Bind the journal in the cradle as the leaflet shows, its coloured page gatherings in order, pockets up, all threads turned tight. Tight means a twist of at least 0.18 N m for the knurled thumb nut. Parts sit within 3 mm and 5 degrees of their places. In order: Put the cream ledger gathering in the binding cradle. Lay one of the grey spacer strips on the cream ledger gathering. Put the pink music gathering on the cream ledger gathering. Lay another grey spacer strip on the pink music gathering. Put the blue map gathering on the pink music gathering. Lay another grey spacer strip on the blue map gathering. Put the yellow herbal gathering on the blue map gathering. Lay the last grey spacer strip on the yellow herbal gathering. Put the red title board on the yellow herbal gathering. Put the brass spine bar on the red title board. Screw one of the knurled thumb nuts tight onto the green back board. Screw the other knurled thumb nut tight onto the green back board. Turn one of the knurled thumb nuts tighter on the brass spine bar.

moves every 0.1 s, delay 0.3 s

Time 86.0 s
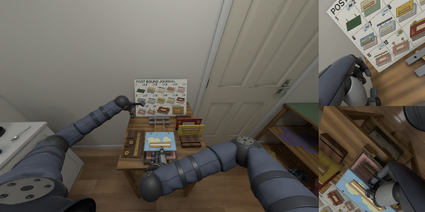C539 R507626320501514599518597486000t516540623i521554626m503551624r488549621l473549609e571580295 L459627389500600505502505400016t517474606i517432608m506457574r490460566l479461559e402593306

hold
hold
hold
R500501500
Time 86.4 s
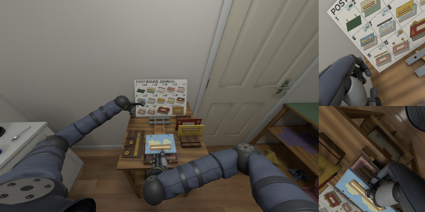C539 R507630320499513599518598488000t516540623i521554626m503551624r488549621l473549609e574586292 L459628389500600505502505400016t517474606i517432608m506457574r490460566l479461559e402593306

R499502500500501499500t501535480m502491495e498509497
R499505500499502499500e497515494
R500507500499503499500e497514494
R500508500e498512494
R500508500e500511494
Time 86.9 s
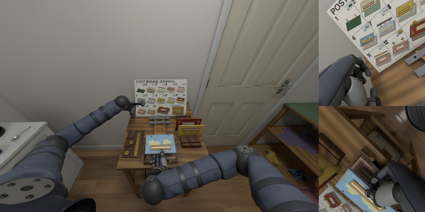C539 R507631320500513599519597487000t516540623i521554626m503551624r488549621l473549609e574587291 L459627389500600505502505400016t517474606i517432608m506457574r490460566l479461559e402593306

R500507500e501511494
R500506499e501511493
R500504499e501510494
R500502500e501508495
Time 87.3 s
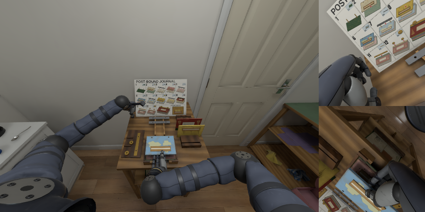C539 R507635321503514599519597486000t516540623i521554626m503552624r488549621l473549609e573593289 L459627389500600505502505400016t517474606i517432608m506457574r490460566l479461559e402593306

Re501505497
Rt501535481i498471484r500497499
hold
hold
